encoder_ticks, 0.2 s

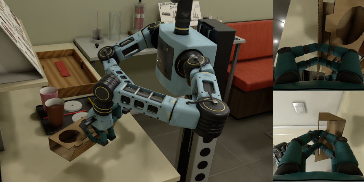R joints 66 5 -107 106 -33 -68 -79, 426 201 170, 77 64 0, 0 1 -100, 0, tips 19 -5 130, 19 6 130, -19 5 130, -19 -6 130. L joints 70 77 -65 113 -88 84 -16, 455 314 159, 15 -18 -97, 63 -74 23, 0, tips 19 6 107, 19 -6 108, -19 -6 108, -19 6 107. Torso joints 687. Base. Camera 544 1107 769, -24 -85 -47, -97 24 5
2799,2106,836,3256,1675,1276,1151,0,19,-5,130,19,6,130,-19,5,130,-19,-6,130,2850,2927,1310,3330,1045,3007,1871,0,19,6,107,19,-6,108,-19,-6,108,-19,6,107,687,0,0,2048

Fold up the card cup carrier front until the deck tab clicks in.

2800,2107,833,3256,1670,1275,1151,0,19,17,116,19,-32,97,-19,-31,99,-19,31,98,2882,2845,1298,3286,1007,3116,1906,0,19,-4,99,19,11,88,-19,11,89,-19,-10,94,687,0,0,2048
